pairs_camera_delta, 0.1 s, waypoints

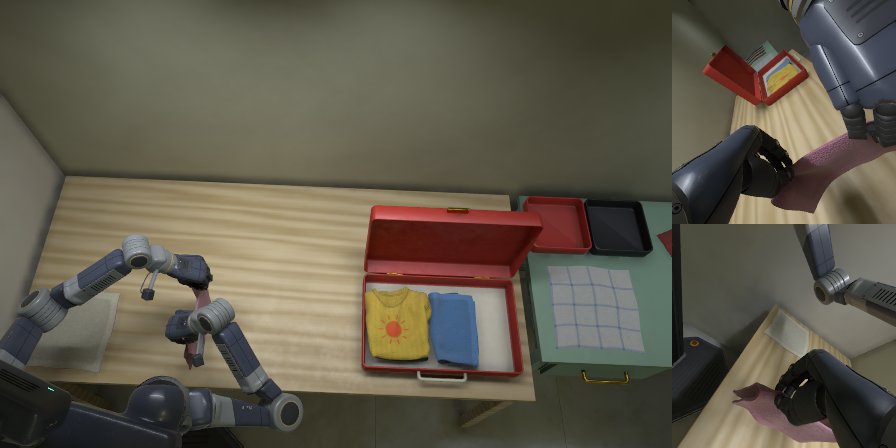R -403 314 1466, -2 47 88, -99 -12 4, 1, tips 15 41 123, 20 56 125, 3 57 125, -12 53 122, -28 53 109. L -393 176 1543, -3 46 89, -100 3 -5, 0, tips 17 -43 123, 21 -59 126, 4 -54 125, -13 -51 121, -28 -53 109. Base. Camera 2450, 3 -46 -89

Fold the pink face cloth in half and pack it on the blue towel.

R: position x=+0 y=+0 z=+0 rotation rx=+0.5 ry=+0.1 rz=+0.6 grip=-1 thumb thumb_x=+4 thumb_y=+28 thumb_z=-14 index index_x=-1 index_y=-17 index_z=-7 middle middle_x=+1 middle_y=-8 middle_z=-3 ring ring_x=-1 ring_y=+0 ring_z=-1 little little_x=+0 little_y=+0 little_z=+0 | L: position x=-1 y=+0 z=+0 rotation rx=-0.3 ry=+0.4 rz=-0.3 thumb thumb_x=+2 thumb_y=-27 thumb_z=-14 index index_x=-1 index_y=+19 index_z=-8 middle middle_x=+0 middle_y=+6 middle_z=-3 ring ring_x=+0 ring_y=+0 ring_z=+0 | base forward=+0 left=+0 turn_left=+0.0
